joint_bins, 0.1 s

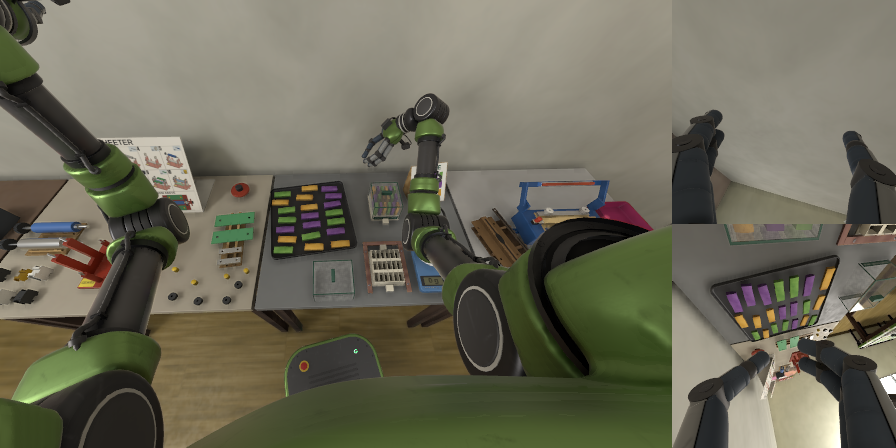R joints 20 41 82 41 -94 -162, 680 -271 248, -10 70 -71, -97 8 21, 30, tips 0 -25 145, 12 23 147, -12 23 147. L joints 11 63 114 -4 -110 -7, 717 348 726, 94 17 28, 26 16 -95, 126, tips 0 75 145, 12 -74 147, -12 -74 147. Torso joints 589. Base. Head -14 57. Camera 108 -15 781, 52 -13 -84, -24 -97 0

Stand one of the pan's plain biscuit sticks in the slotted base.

128 128 128 128 128 128 62 128 128 128 128 128 128 128 128 128 128 128 128 128 128 128 255 128 128 128 128 128 128 128 128 128 128 134 132 133 128 128
